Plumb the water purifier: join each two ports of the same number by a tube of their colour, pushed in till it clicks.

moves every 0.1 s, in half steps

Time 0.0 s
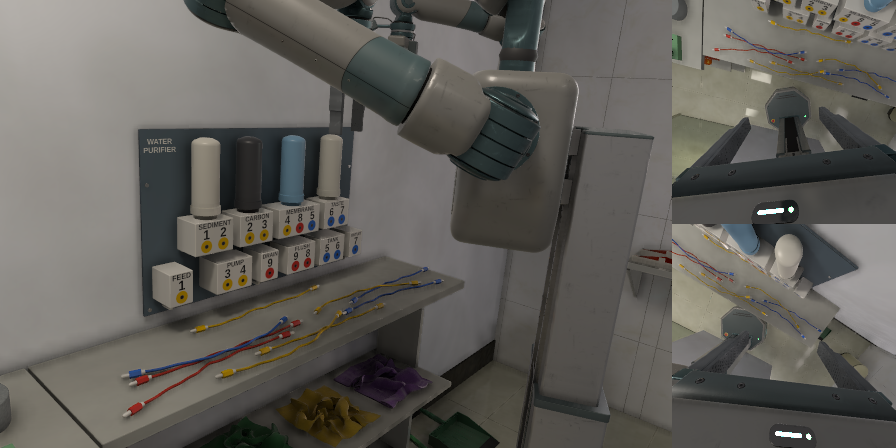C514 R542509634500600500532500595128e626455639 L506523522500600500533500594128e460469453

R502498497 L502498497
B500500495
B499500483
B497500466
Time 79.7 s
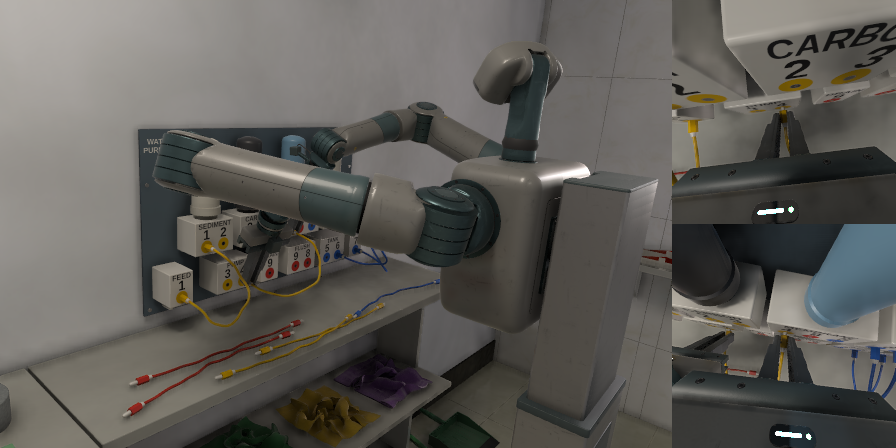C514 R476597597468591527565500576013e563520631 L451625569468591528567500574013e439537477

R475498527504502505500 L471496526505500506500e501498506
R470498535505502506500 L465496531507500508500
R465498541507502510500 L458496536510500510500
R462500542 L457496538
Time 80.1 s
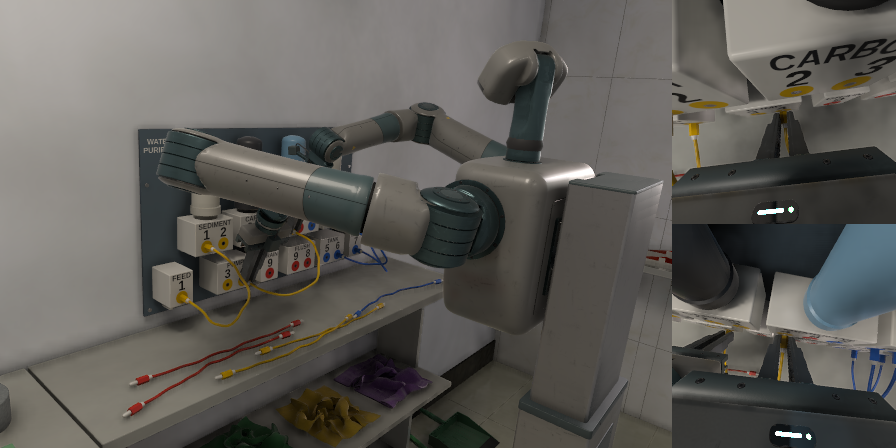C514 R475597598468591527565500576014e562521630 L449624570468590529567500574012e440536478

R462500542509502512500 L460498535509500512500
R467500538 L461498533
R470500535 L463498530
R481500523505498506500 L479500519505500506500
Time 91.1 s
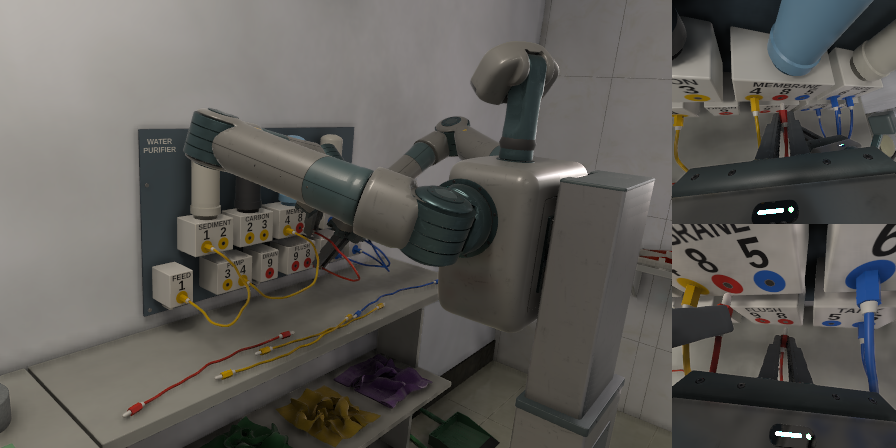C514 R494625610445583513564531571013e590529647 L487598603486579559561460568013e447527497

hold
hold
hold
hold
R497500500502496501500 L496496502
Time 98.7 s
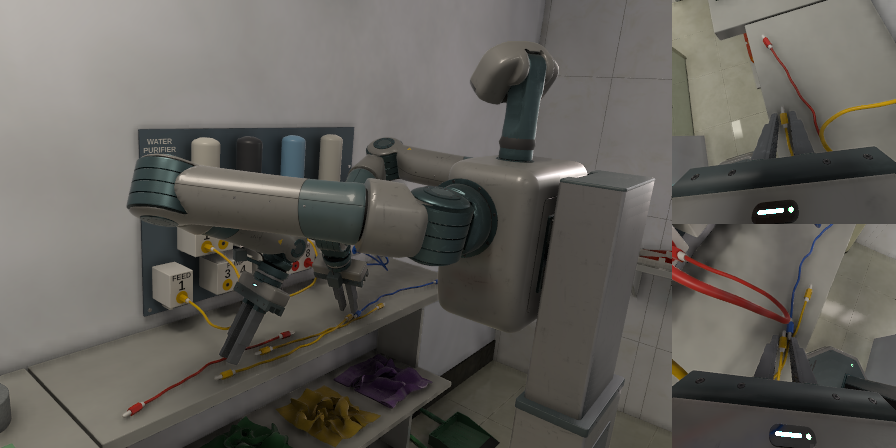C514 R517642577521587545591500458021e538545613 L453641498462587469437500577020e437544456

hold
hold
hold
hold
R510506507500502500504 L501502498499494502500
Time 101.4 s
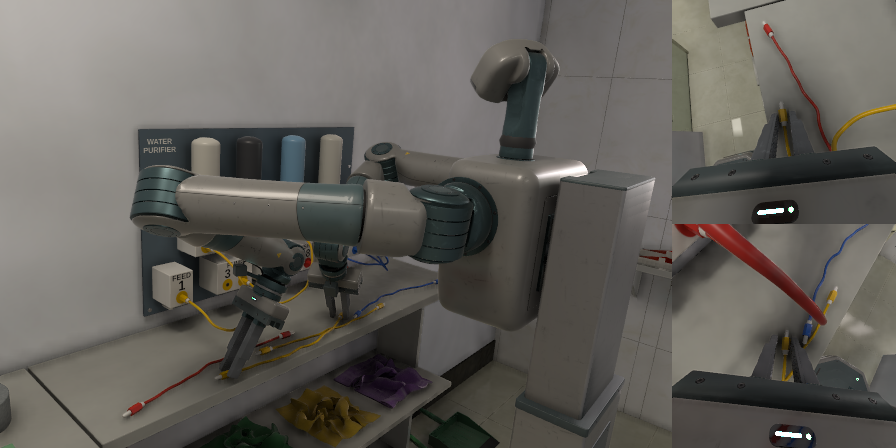C514 R512649580514586548596500473025e537549612 L453649498463587466433500574020e436549459

R500500493500492500500
hold
hold
hold
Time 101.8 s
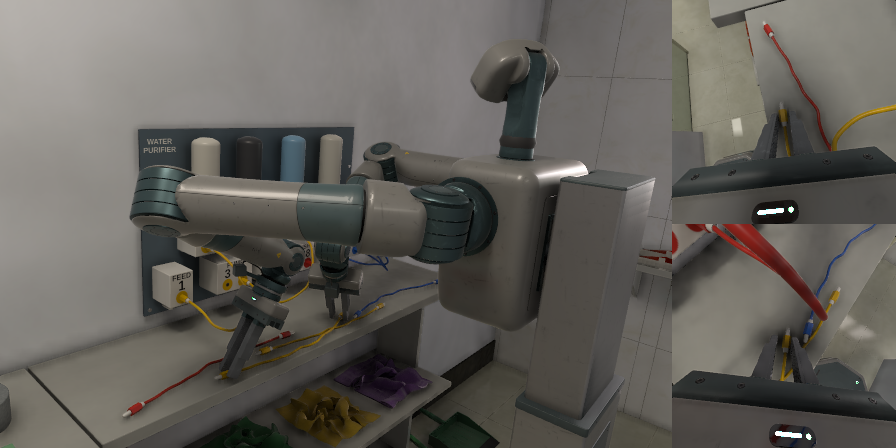C514 R511649579512586549597500476025e536548612 L453649498463587467433500574020e436549459

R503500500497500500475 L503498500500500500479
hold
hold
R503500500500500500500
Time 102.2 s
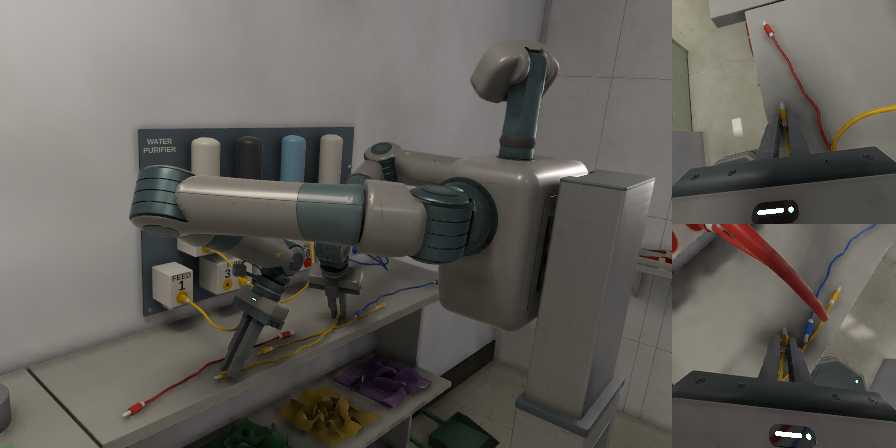C514 R511649579512587548597500476013e537548612 L453649498463587467433500574013e436549459

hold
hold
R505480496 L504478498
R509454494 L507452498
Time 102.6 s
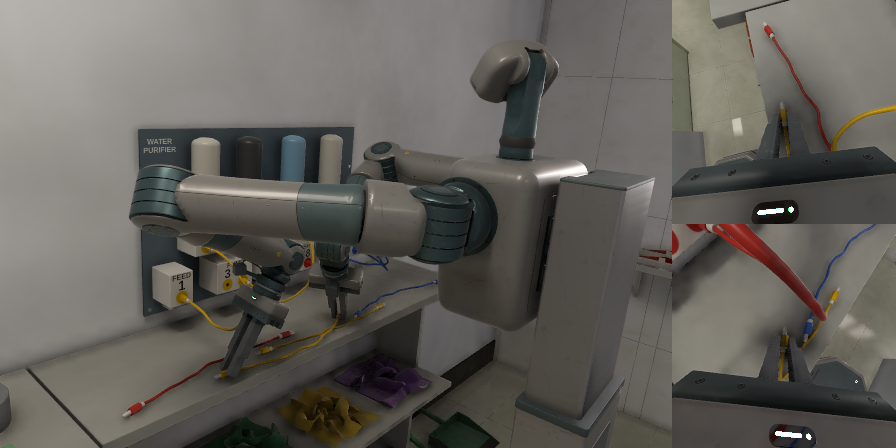C514 R511647579512587548597500477013e537548612 L453647498463587467433500574013e436549458

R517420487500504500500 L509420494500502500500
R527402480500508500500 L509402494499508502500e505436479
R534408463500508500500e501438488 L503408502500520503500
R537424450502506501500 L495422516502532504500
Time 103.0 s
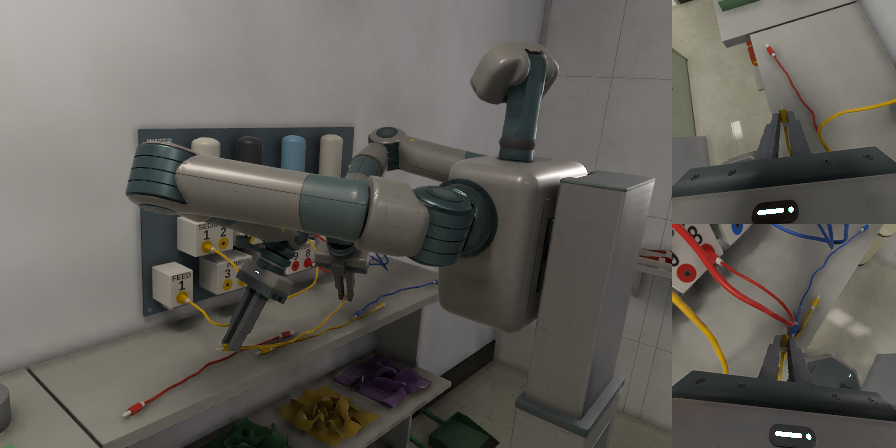C514 R515633575513587548596500474013e538538613 L454633497461587469437499578015e437539454

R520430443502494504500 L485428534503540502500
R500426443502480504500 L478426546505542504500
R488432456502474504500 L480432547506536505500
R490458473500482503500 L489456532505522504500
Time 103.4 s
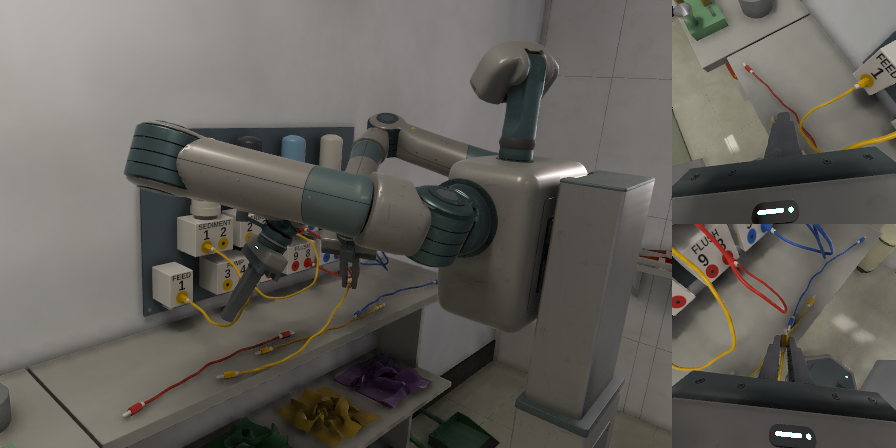C514 R516620565505586550599503484013e536529606 L450620505453587483459495591000e439531450

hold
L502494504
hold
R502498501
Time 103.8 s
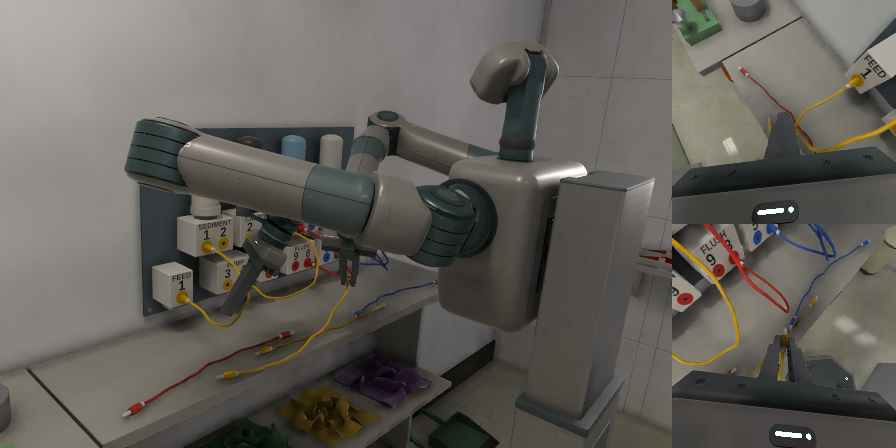C514 R515619564504587550599503485013e535527605 L449618506452587485461495592000e439530450

hold
L503498500500500500521
L507506490498498499500
L515518476496496499500
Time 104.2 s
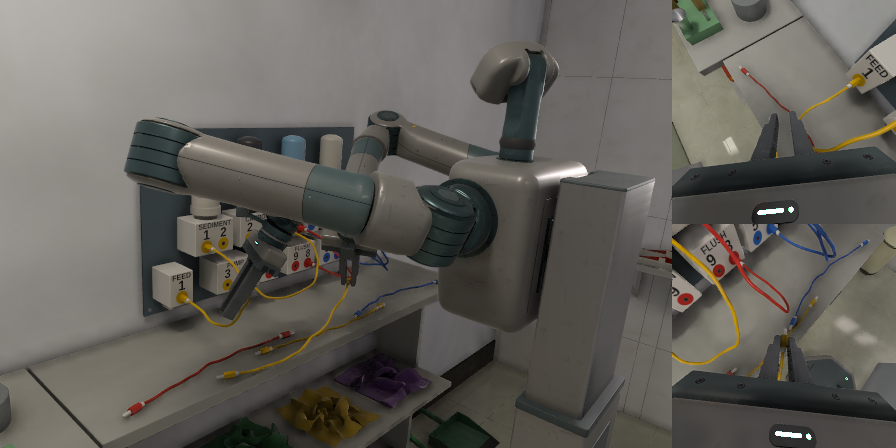C514 R515619564504587550599504485013e535527605 L450619505453587484461495592021e439530450

L524542461494492498500
L527564453494492498500
L524578461494492498500
L517582473e491554516
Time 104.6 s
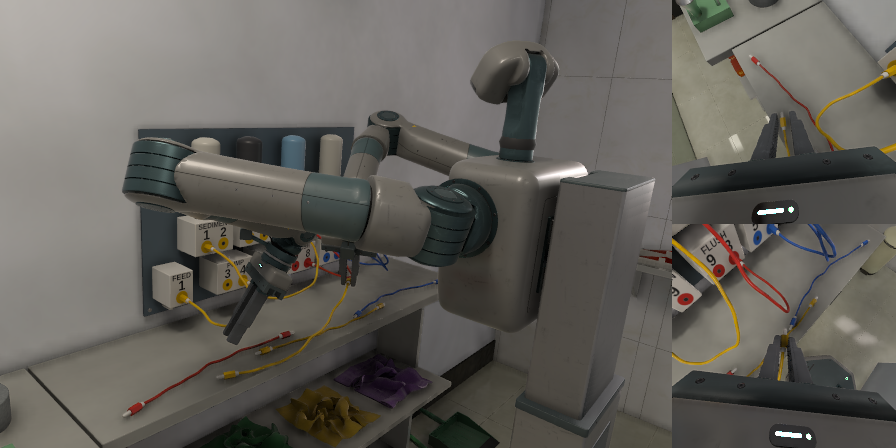C514 R515619564504587550599504485013e535527605 L453629498454587479457499590021e438537450

L508570489
L505554496
L503534500
R504498498
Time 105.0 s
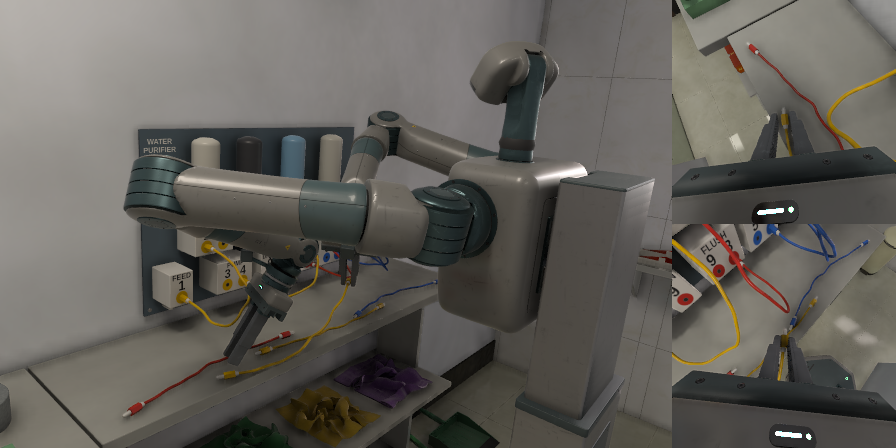C514 R515619565504587550599504485013e536527605 L454640497455586478456500590021e437544453

hold
hold
hold
L504518501
L504536501500500497500
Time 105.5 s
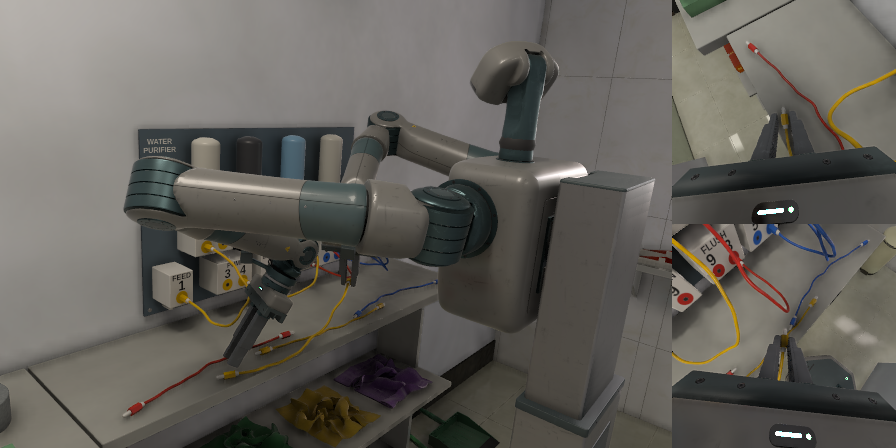C514 R515619564504587550599504485013e535527605 L454641497455586478456500590021e437545453

L504546501
L502538501
L502524501
hold
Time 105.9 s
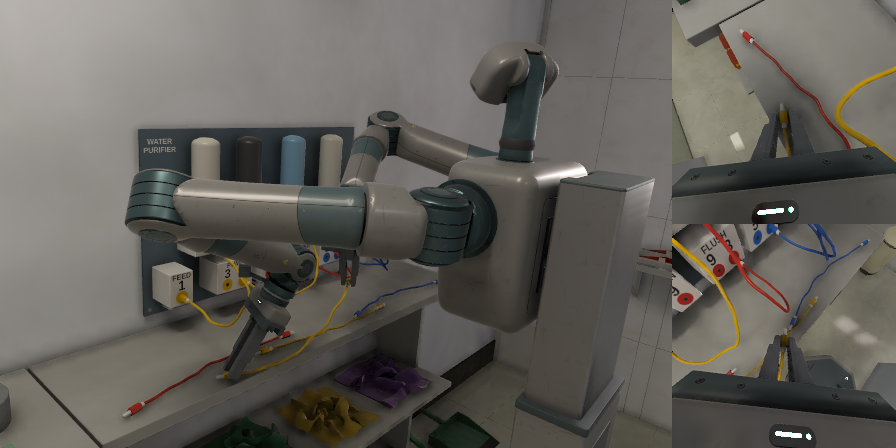C514 R515619564504587550599504485013e535527605 L454649497456587478456501590021e436550454

hold
hold
hold
L503500500500500500479
hold
